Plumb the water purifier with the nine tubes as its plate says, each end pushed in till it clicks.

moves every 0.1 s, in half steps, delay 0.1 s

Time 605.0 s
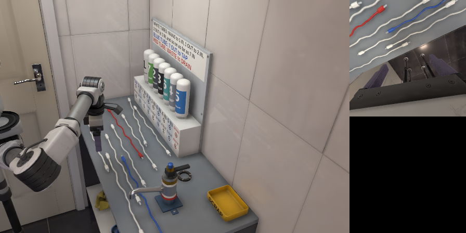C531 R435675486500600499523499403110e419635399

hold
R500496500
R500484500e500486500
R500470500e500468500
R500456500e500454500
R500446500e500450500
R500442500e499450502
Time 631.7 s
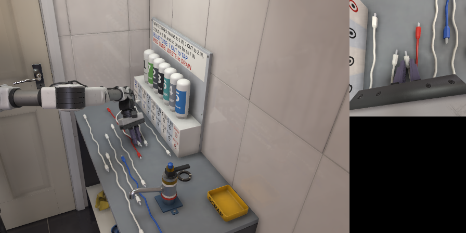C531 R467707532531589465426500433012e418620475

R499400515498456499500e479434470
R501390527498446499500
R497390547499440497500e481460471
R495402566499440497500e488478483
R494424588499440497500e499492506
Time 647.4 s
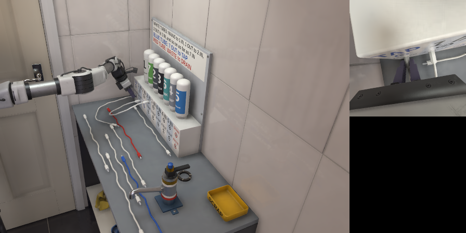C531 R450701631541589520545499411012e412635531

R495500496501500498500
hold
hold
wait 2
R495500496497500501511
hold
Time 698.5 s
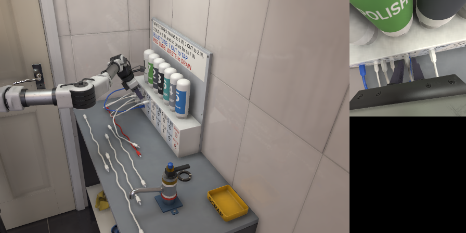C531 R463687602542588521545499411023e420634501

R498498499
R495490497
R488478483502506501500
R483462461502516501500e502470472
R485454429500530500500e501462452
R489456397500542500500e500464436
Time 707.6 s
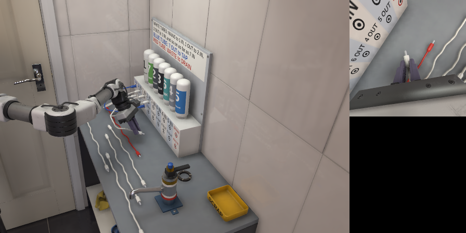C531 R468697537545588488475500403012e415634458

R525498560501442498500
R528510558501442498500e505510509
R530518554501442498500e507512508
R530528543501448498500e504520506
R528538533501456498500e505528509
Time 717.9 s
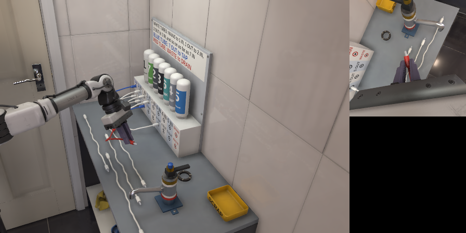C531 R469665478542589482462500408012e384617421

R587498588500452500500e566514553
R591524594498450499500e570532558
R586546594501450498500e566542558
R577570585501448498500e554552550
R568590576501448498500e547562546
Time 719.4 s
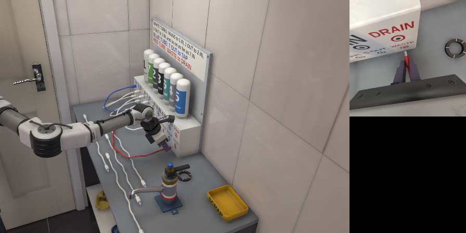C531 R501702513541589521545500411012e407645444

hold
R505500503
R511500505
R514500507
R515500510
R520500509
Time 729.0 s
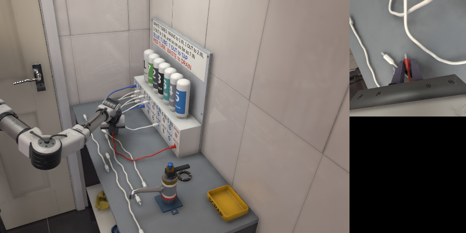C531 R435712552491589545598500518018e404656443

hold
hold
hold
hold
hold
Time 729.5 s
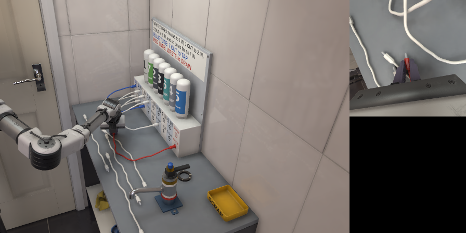C531 R435712552491589545598500518012e404656442

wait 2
R502496501
R503484499498502499500
R508454497500512500500e502472492
R517428488502526501500e496458480
R541410471503542499500e490448471
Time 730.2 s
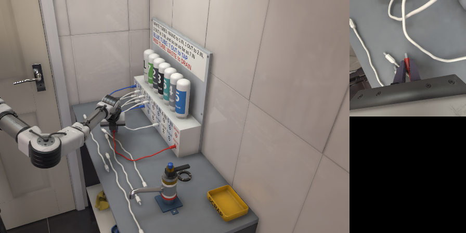C531 R437704551495589546600500510012e404652441

R564410453503552499500e482450463
R585426436503558499500e481458466
R600450425504560500500e479470470
R609474419503562499500e480480473
R613488416503562499500e486486482
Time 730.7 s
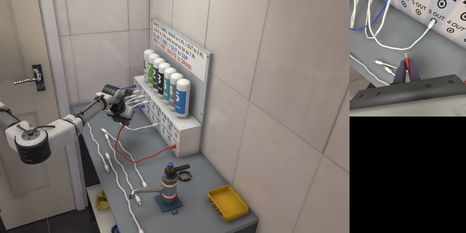C531 R456688537516588545594500466012e400643434

R614496419503560499500e494492493
R615498422501560498500e502486501
R617502427501560498500e515488516
R618502439502560496500e523488526
R608500458502550496500
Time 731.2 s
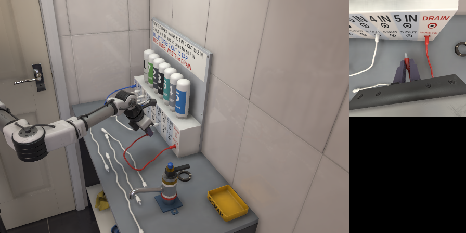C531 R488687516540587530560501420012e401639434

R591502477499538497500
R561500493499522497500
R532500502
R511500505
hold
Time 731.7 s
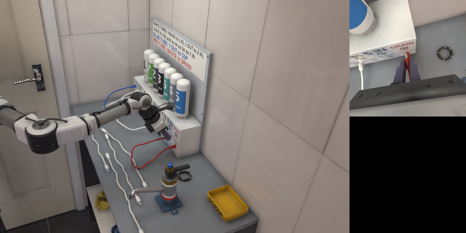C531 R502687514546586523544500410012e406639441

hold
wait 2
R504500506
R507500508
R513502510
R515502510
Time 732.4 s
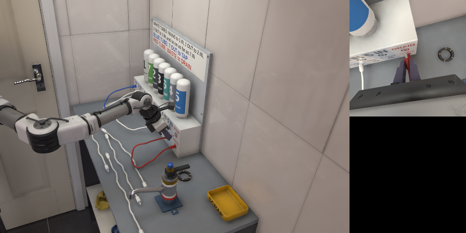C531 R503687515546586523545500410012e407639442

R520500509
R522500510
R524502514e515492525
R526502515e513494524
R528502516502498496500
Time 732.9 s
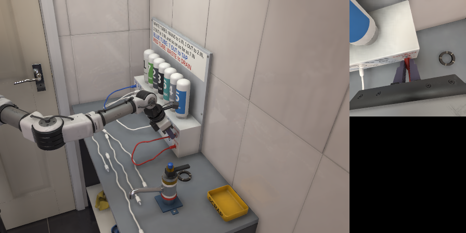C531 R507687516546586522544500410012e409639447

R528504516503500493500
R524504514503500493500
R523504513
R517504510
R508502506502500496500
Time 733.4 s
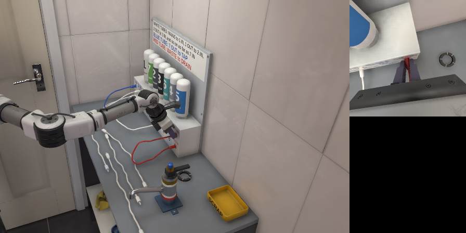C531 R508687517545587522545500410012e410639449

R501502503
R494502499
hold
hold
R493502501499498502500
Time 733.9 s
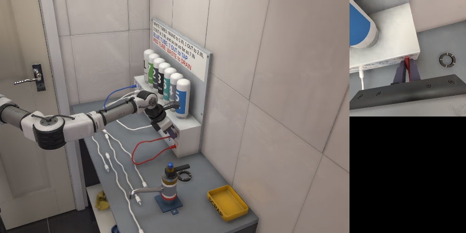C531 R508687517547585523544499410012e410639447

hold
hold
R494502499498500504511
hold
hold
hold
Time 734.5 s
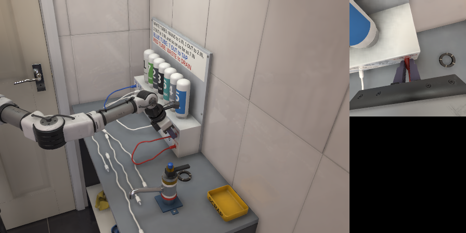C531 R508687517547586522544499410013e410639447

hold
hold
R497498501
R496492500
R487486498500498500500
R467472504500486500500
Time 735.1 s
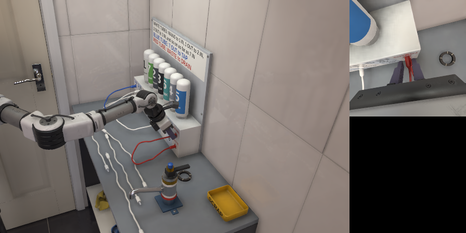C531 R506687517546586522544499410023e409639447

R442460510502470501500e477484460
R416458524500454500500
R398466538499444502500
R389476552499438502500
R389484556499438502500
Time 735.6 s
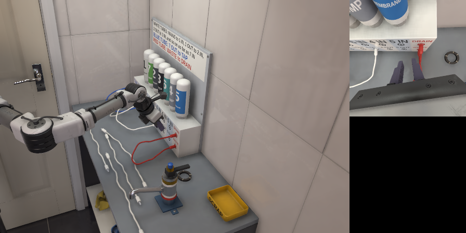C531 R490678521538586534568499426023e404637438

R388490560499438502500e492506489
R387494561498438504500e497502496
R389500562498436504500e503508504
R390504563497436501500e509518513
R390508563497436501500e516518523
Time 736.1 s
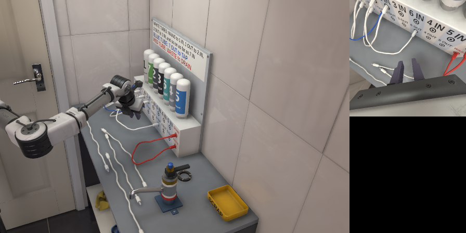C531 R459676537511587547597500477023e402640436

R390514563497438501500e518516526
R391528561499438502500e519522529
R395538559499438502500
R404556552497438501500
R417572545498440499500
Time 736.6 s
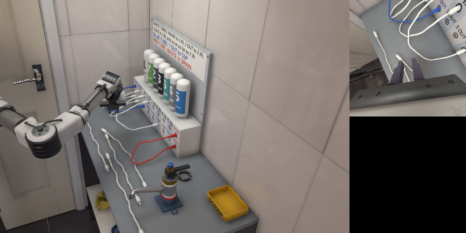C531 R435681551488588545597500526023e406644442

R443582533498448499500e518538542
R465580519498458499500
R485558508500476500500
R495532502500490500500
R501514498
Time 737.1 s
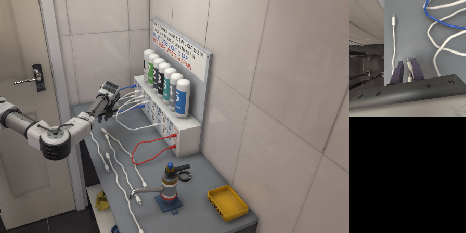C531 R421700558471589536578500562023e410654451

R501504498
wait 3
R500500500
hold
R501502498500498500500
R505504494500492500500
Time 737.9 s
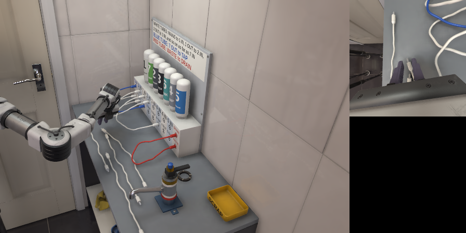C531 R421701558471589535578501563023e410654451

R510512489500486500500
R513522486500482500500
R510530487500484500500
R505536494e498510504
R501536498
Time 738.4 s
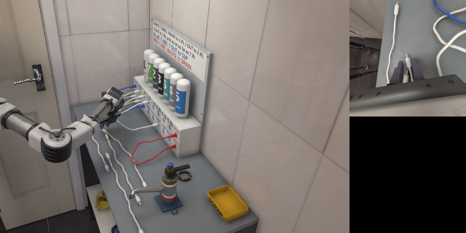C531 R424705555467589532570501571023e410657452

R500532500
R500524500
R500516500
R500510500
hold
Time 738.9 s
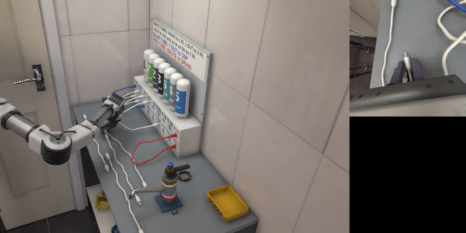C531 R424712555467589532570501572023e409659453

hold
R500504500500500500477
hold
hold
hold
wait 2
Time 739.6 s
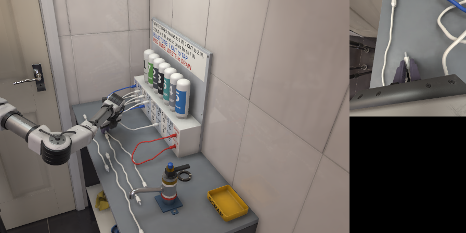C531 R424712555467589532570500572012e409660452

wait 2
R500496500
R500486500500502500500
R500460500500514500500
R502434501500528500500e499468479
R502412501500542500500e495456469
R502404501500552500500e492450465
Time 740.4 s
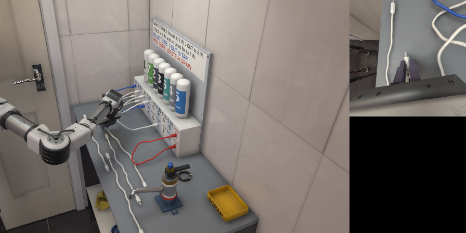C531 R424704555470589535576500565012e409656450

R504398500502558501500e489448466
R510400498501558503500e491444472
R528408491501558503500e491444476
R549422486500558500500e490444475
R574442480500558500500e493454486
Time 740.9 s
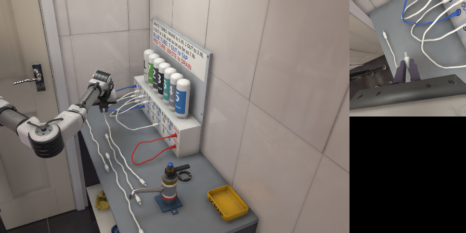C531 R428678554492589545599501517012e406640441

R589462480500558500500e497464492
R597476486502560501500e501466503
R599476496501560498500e511464519
R599478507500558500500e519466534
R598480513500558500500e525464545
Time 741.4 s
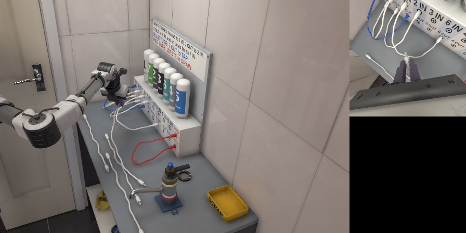C531 R450669551516589544594500466012e408631444

R596504517500558500500e525472550
R593520518499558497500
R581550516499560497500
R566568514499558497500
R548578512500550500500e519516544
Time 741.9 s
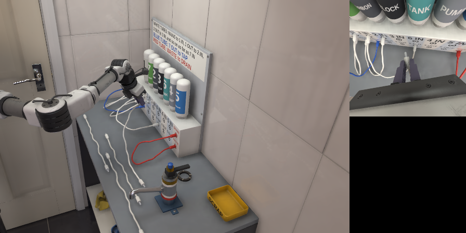C531 R472672555534589532569500428012e413627454

R534572507500540500500e514520535
R520552505500524500500
R510532502498510499500
R504514502
hold
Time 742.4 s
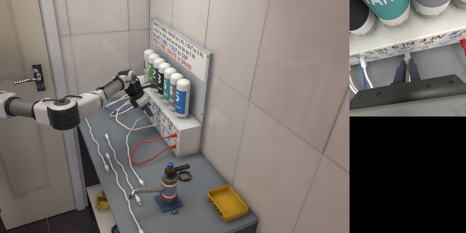C531 R480687556542588521545499411012e416632463

R500502500500500500500
hold
hold
hold
R504500502
R509500504
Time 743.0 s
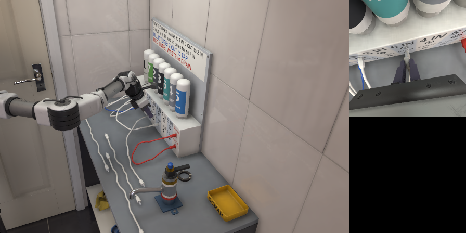C531 R480687556542588521545499411012e416632463

R514500507
R516500508500502500500
R518500509
R522500510
R527500513
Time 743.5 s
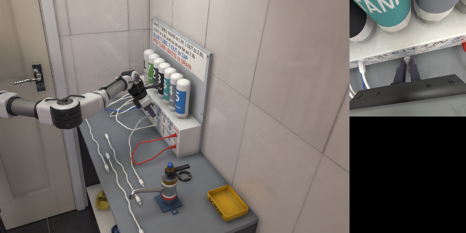C531 R483687558542589520544499410012e417633466

R529502514502500496500
R529502514e507500512
R531504515505500494500e502500510
R527504513
hold
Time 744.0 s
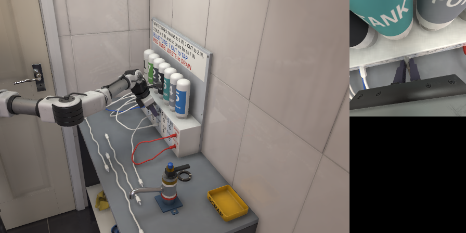C531 R486687559541589520544500410012e418632469

R519504507
R510502502503500495500
R502502501
R496502498502500496500
R495502497
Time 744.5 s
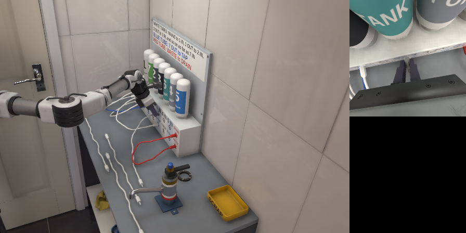C531 R486687559542589520544500410012e418633468

hold
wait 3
R495502497499500502511
hold
hold
hold
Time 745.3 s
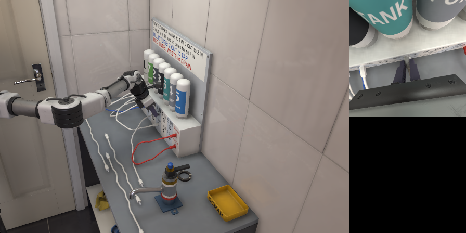C531 R485687559543588521545500411017e418633467

hold
hold
R498496499
R496490498
R490474489500506500500
R484454473500518500500
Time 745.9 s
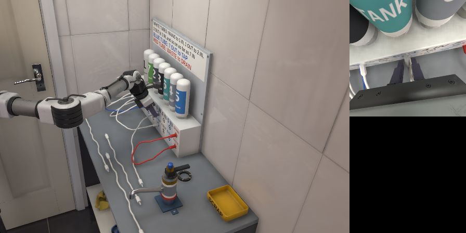C531 R484686559542588521544500410023e417632466

R481440447500532500500
R478438416500546500500e477450451
R480448389499554502500e470450442
R484460375499558502500e467462438
R490476371499558502500e467474440
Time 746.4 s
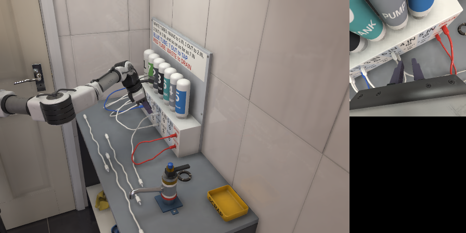C531 R480673543547588508516500401023e413623457

R494486369500558500500e464478441
R495494367500558500500e464482445
R495500365499558502500e465488448
R496508368499558502500e469496454
R495518369499558502500e470502457
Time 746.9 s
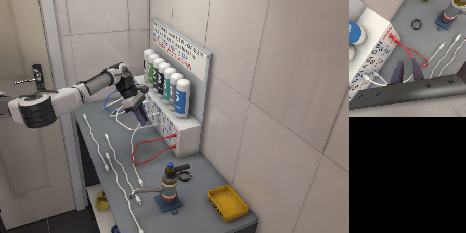C531 R478670506543588482462500408023e402618440

R496534374499558502500e473510463
R496548378500558500500e478518467
R495570394500558500500e489532477
R495590413500558500500e501544489
R496600438499552502500e509550500
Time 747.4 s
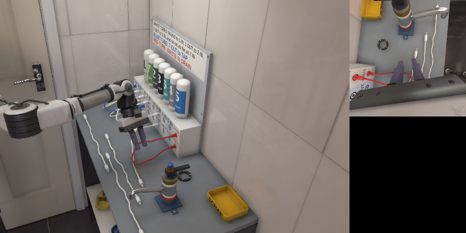C531 R477679479531589465425500434023e398621433

R497592463499542502500
R499570484498528499500
R497544496
R498520499
R500506500
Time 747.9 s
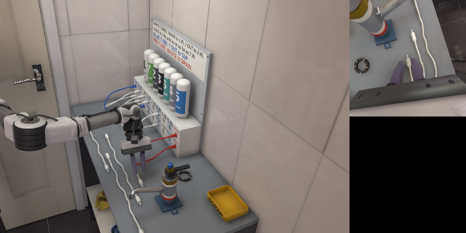C531 R476700470518588457408500461023e401633434

hold
hold
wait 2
R499508502
R501520503502502501500e505504504
R503534504
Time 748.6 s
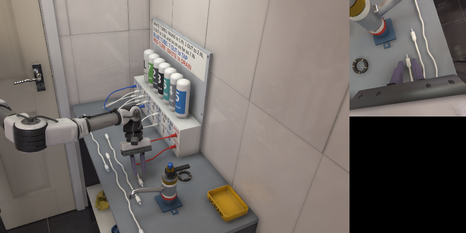C531 R476701470518588457408500461023e401634434

R503542504
R501544503
R501536503
R502524501
R500516500
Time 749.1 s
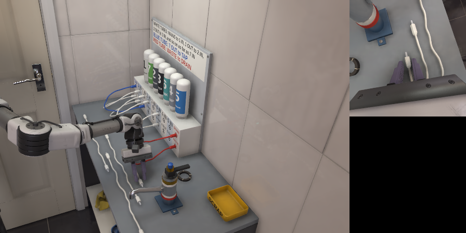C531 R477710470517589457408500462023e402638435

R500506500
R500504500500500500477
hold
hold
hold
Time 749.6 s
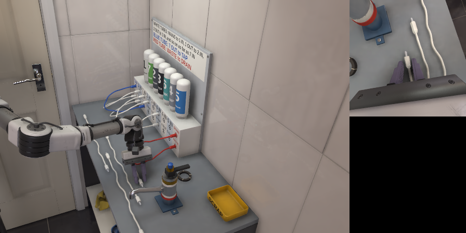C531 R477711470518589457408500462013e402639436

hold
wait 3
R496498500
R489488499500498500500
R472468502500488500500e483474476
R455448510500476500500
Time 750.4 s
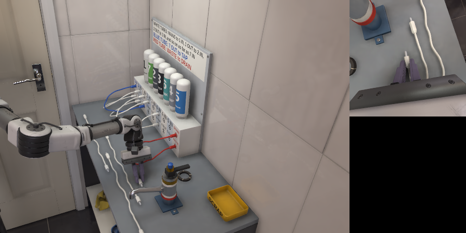C531 R476711470518589457408500461012e401639435

R438436528500460500500
R427434547500448500500e457448460
R424444568500444500500e465452470
R424454581499442502500e477464483
R435462595501442503500e494472499
